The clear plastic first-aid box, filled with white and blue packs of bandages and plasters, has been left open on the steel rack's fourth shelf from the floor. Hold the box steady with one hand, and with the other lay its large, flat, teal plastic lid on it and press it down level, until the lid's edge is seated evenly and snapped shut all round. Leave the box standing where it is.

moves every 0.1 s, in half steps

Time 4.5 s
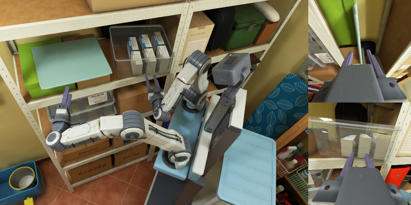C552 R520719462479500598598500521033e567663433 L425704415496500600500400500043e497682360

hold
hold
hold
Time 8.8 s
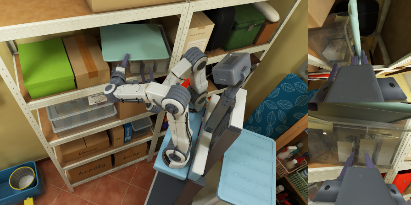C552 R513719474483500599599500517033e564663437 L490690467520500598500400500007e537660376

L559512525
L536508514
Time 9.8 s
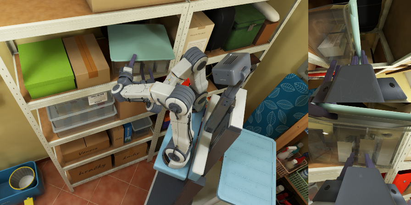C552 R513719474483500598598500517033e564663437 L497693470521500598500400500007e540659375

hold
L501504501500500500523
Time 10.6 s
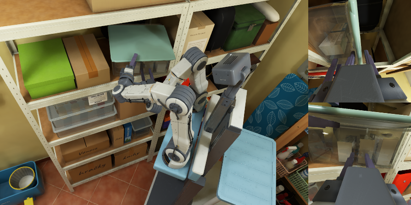C552 R513719474483500599598500517033e564663437 L499694468522501597501400501030e541659375

L554498450478516506500
L565500450474522507494
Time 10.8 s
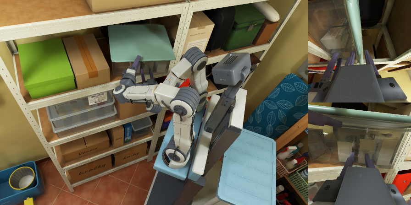C552 R513719474483500598598500517033e564663437 L503693464527508596503400507029e544658373

L563500466474522507500
L553502485477520507500
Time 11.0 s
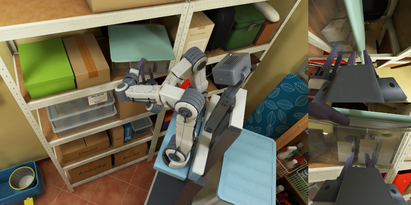C552 R513719474483500598598500517033e564663437 L509693461533515593506401514024e548658371

L534502496484514506500
hold
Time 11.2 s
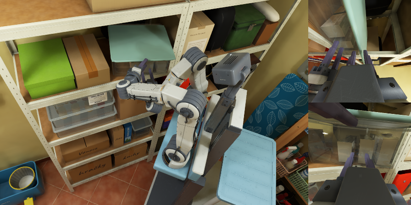C552 R513719474483500599599500517033e564663437 L512694461536520591508402519024e550657370

hold
L500500500499500499476
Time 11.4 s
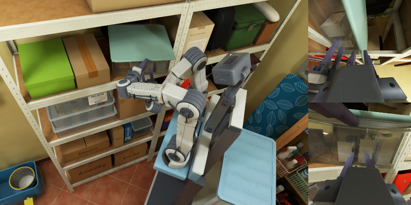C552 R513719474483500598598500517033e564663437 L512694461537521591508402519024e550657370

hold
hold
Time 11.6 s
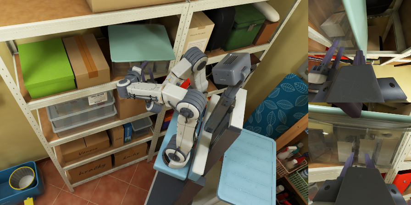C552 R513719474483500598598500517033e564663437 L512694461536521591508402520000e550657370

hold
L501500501
L499500511
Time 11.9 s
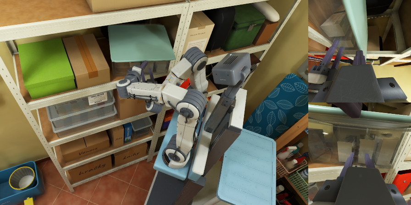C552 R513719474483500598598500517033e564663437 L512694461536521591508402520000e550657370

L499500523
L495500534
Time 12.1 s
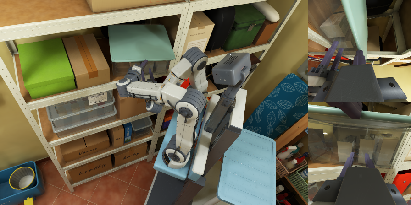C552 R513719474483500598598500517033e564663437 L512694463536521591507402520000e549658370

L493500541
L493500541
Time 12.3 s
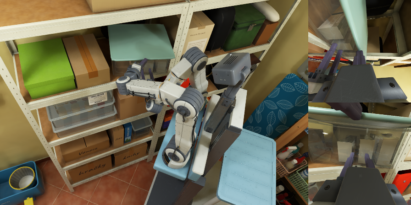C552 R513719474483500598598500517033e564663437 L511694466537521591508402520000e548658372

L493500538
L495498528
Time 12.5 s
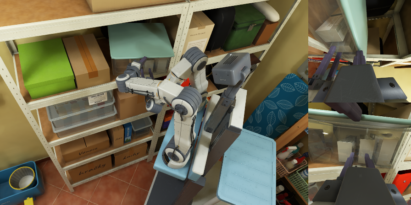C552 R513719474483500598598500517033e564663437 L511694469537521591508402520000e546658373

L496498520
hold
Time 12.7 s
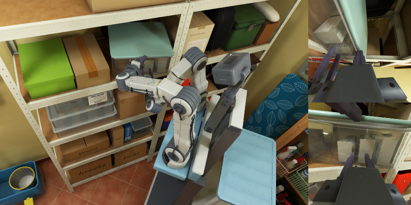C552 R513719474483500598598500517033e564663437 L510694471536521591508402520000e545658374

hold
hold
hold
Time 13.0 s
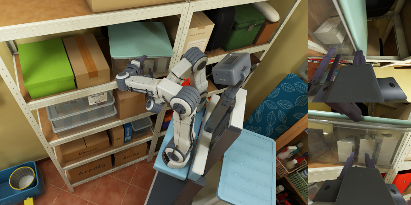C552 R513719474483500598598500517033e564663437 L510694471536521591508402520000e545658374

L502492493497502503500
L502482487494500502500
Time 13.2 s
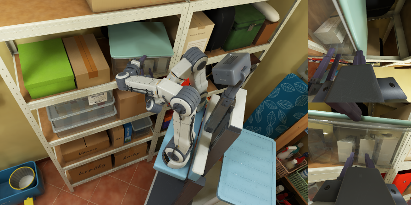C552 R513719474483500598598500517033e564663437 L510693471537522590508402520000e545658374

L502462490488500505500
L499452501485500508500
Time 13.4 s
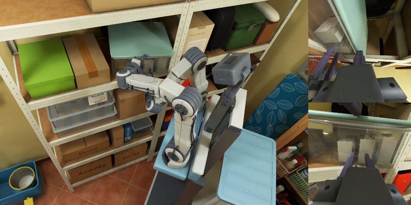C552 R513719474483500598598500517033e564663437 L510690470536525590509403523000e546658373

L494460529484500506500
R500500503 L488478559487500506500
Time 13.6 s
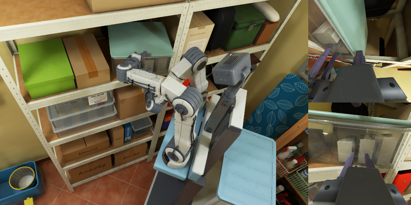C552 R513719474483500598598500517033e564663437 L510687472536530588511405528000e547658373

L483492587486500505500
L479496606487500506500
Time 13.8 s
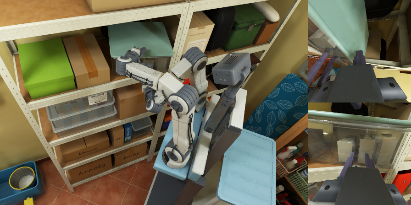C552 R513719474483500598598500517033e564663438 L508686480535534587513406532000e543659376

L479496615484500506500
L479500618484500506500
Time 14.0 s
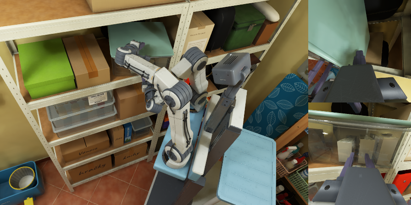C552 R513719474483500599599500517033e564663438 L506686489535539585515408536000e538660383

L477506616484500506500
L477512613487498506500
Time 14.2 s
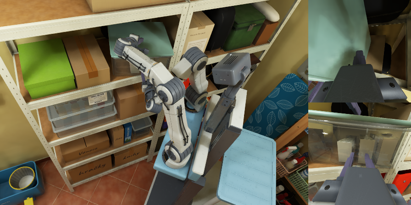C552 R513719474483500599599500517033e564663438 L505686499535544583516410541000e533664390

L481518594490498506500
L487522570493498504500
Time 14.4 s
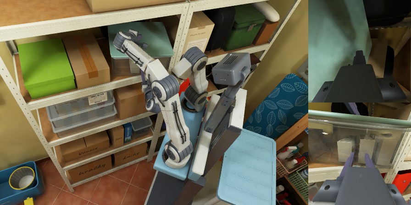C552 R513719475483500599599500517033e564663438 L503688507533547582518412544000e529668398

L493524541
L496526520499500501500
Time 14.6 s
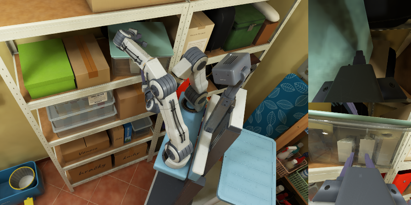C552 R513719475483500599599500517033e564663438 L502690510533548581518412545000e527670402

R500500503 L498526507
L500528503
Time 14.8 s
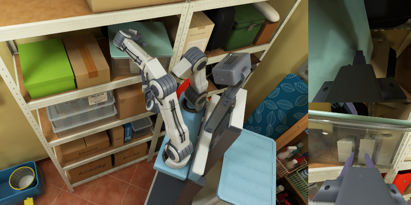C552 R513719475483500599599500517033e564663438 L502690510533547582518412544000e527670402

R498500504 L500534503
L500540503
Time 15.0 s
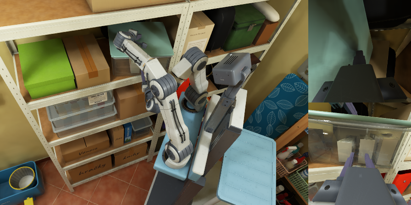C552 R513719475483500599599500517033e563662438 L502690510533546583518411542000e527670401

L500544503
L500546503
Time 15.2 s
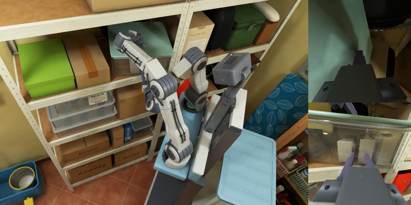C552 R513719475483500599599500517033e563662438 L502690510533545583518411541000e527670401

hold
hold
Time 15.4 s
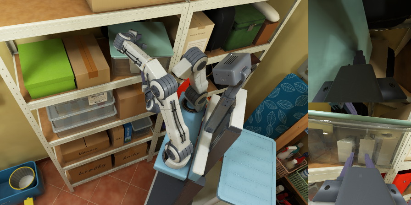C552 R513719475483500599599500517033e563663438 L502690510533544583518410540000e528670401

hold
L500532503
R500500500 L500518503
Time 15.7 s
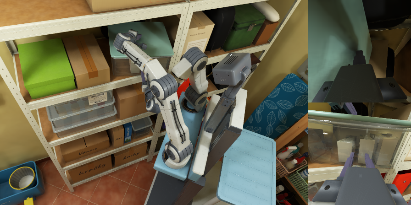C552 R513719475483500599599500517033e563663438 L502690510533544583518410540000e527670401

R502500493 L500500503
R502500485 L500486497
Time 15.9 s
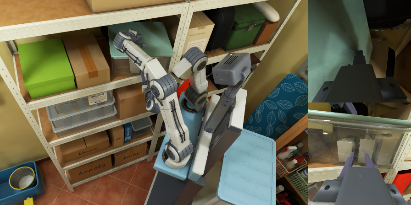C552 R513719474483500599599500517033e564663437 L502690510533546582518411543000e527670401

R505498469 L505476461497500500500
R507498459 L511468418504500499500
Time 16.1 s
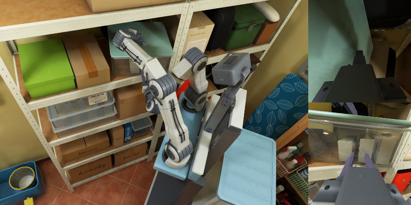C552 R513719473483500599599500517033e564663437 L502689509533548581518412544000e527670401

R509498450 L502470381507500496500
R509500450 L485476372507500496500
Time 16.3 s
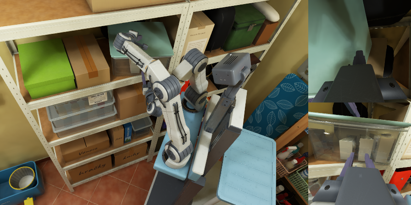C552 R514718468483500598598500517033e564663435 L503686500533546583517411542000e531666394

R507502459 L468482373507500496500
R505500469 L463482373509500498500
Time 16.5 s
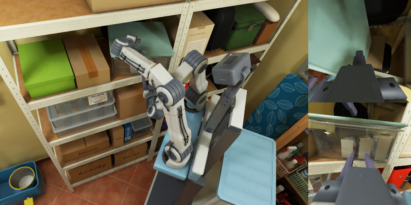C552 R515719465483500598598500517033e563664433 L501685490534543584516410540000e533663387

R504500480 L458482371509500498500
L455484374510500496525
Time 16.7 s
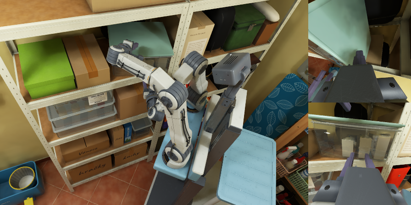C552 R515719463483500598598500517033e563664432 L498683479534541585515409538000e535661382

L455484374509500495500
L457482378509502495540
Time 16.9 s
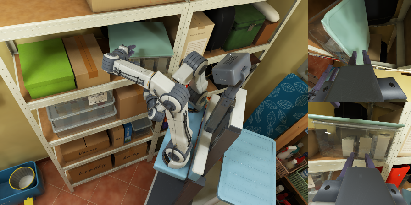C552 R515719462483500598598500517033e563664432 L494682468534538586514407535025e536660378

L463486394506502498525
L471488419504502499500
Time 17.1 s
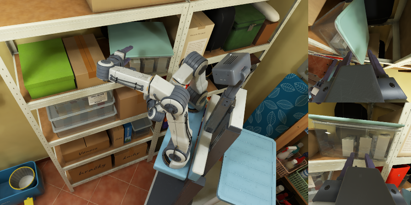C552 R515719462483500598598500517033e563664432 L490680459535535587513407533050e536660375

L483494451
L492496475501500499500
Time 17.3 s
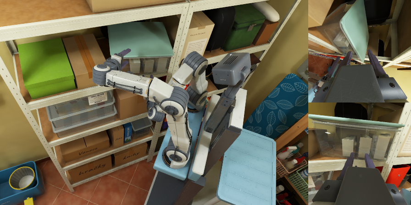C552 R515719462483500598598500517033e563664432 L489680453535535587513406532050e535660374

L496500493
hold
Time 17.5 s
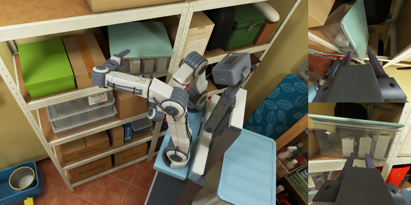C552 R515719462483500598598500517033e563664432 L488679452535534587513406532050e535660374

hold
hold
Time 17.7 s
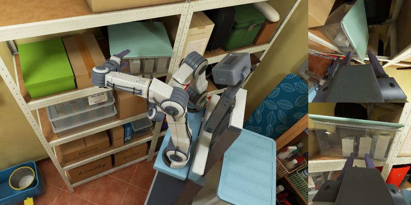C552 R515719462483500598598500517033e563664432 L488679452535534587513406532050e535660374

hold
hold
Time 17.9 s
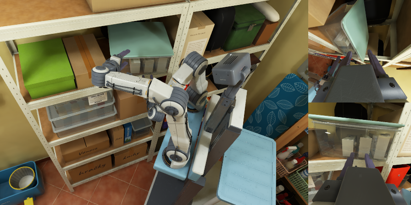C552 R515719462483500598598500517033e563664432 L488680452535534587513406532050e535660374

hold
hold
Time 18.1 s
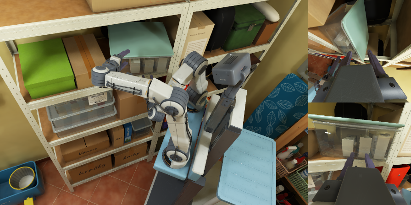C552 R515719462483500598598500517033e563664432 L488680453535534587513406532050e535660374

hold
hold
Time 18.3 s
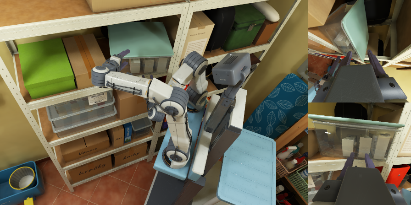C552 R515719462483500598598500517033e563664432 L488680453535534587513406532050e535660374

done
